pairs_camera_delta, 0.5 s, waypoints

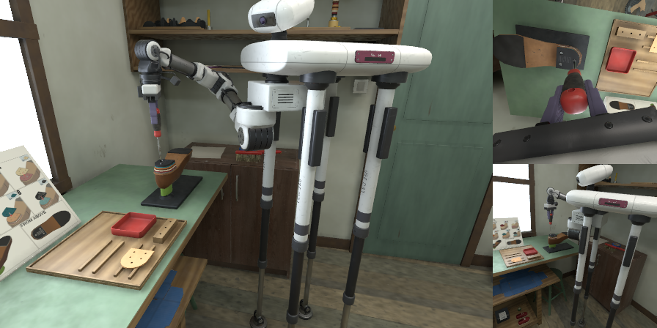R -323 -158 968, -2 93 35, 19 35 -92, 31. Base. Camera 521, 2 -94 -35

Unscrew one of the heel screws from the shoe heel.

position x=+1 y=-8 z=+1 rotation rx=-0.8 ry=+63.3 rz=+24.0 grip=-10 | base forward=+0 left=+0 turn_left=+0.0
